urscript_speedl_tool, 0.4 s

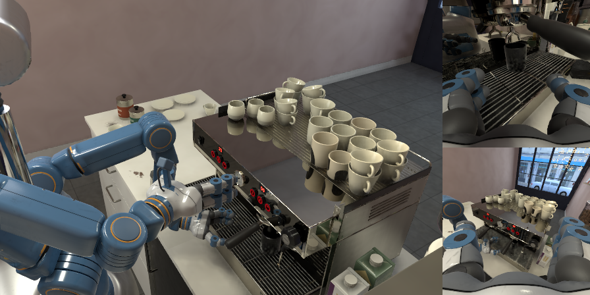R -41 481 625, 50 8 86, 86 -7 -50, 115, tips 0 -72 116, 15 70 117, -15 70 117. L 27 928 938, 98 12 -16, -16 0 -99, 87, tips 0 56 115, 15 -54 117, -15 -54 117. Camera 1092, 1 54 84, 100 -1 0

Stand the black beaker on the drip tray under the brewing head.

speedl(in_tool([0.000, 0.000, 0.000, 0.00, 0.00, 0.00]), a=5) # right
rq_move(0) # right
set_thumb([0.000, 0.000, 0.000]) # right
set_index([0.000, 0.000, 0.000]) # right
set_middle([0.000, 0.000, 0.000]) # right
speedl(in_tool([0.002, 0.000, -0.055, 0.00, 0.00, 0.00]), a=5) # left
rq_move(56) # left
set_thumb([0.000, 0.000, 0.000]) # left
set_index([0.000, -0.002, 0.000]) # left
set_middle([0.000, 0.000, 0.000]) # left
